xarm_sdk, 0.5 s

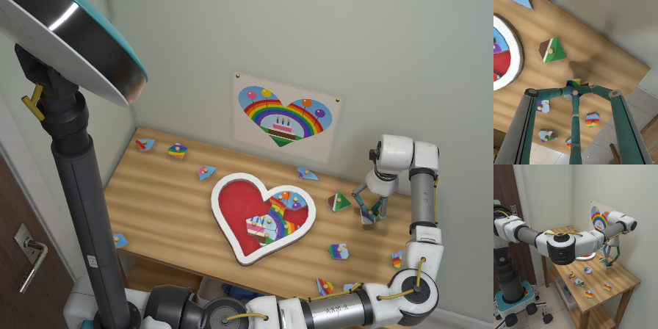R 552 -520 74, 0 -1 -100, -13 -99 1, 8, tips 0 -11 198, 9 5 199, -8 4 199. Base. Camera -310 -299 1472, 56 9 -82, 19 -98 2
arm.set_servo_cartesian([552.5, -519.8, 74.1, 179.4, -0.3, -7.5])
arm.set_gripper_position(37)
arm.move_thumb(0.0, -11.4, 198.3)
arm.move_index(8.8, 5.0, 198.7)
arm.move_middle(-7.9, 4.4, 198.6)
base.move(0.0, 0.0, 0.0)

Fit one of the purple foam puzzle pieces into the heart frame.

arm.set_servo_cartesian([546.3, -362.2, 74.2, 179.8, -0.1, 1.7])
arm.set_gripper_position(0)
arm.move_thumb(0.0, -3.9, 195.9)
arm.move_index(-1.8, -1.2, 194.7)
arm.move_middle(2.4, -1.6, 194.7)
base.move(0.0, -0.1, 0.0)
